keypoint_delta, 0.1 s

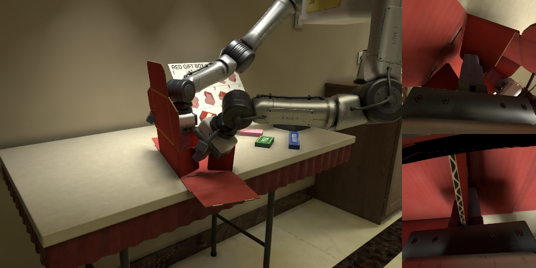R -54 312 1017, 6 100 2, -40 0 91, 3. L 2 283 810, -49 79 36, -65 -61 46, 0. Base. Camera 338, 0 27 96, 100 -1 0

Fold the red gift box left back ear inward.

R501501499500501504503501496 L485494524500510477504508479 B500500500
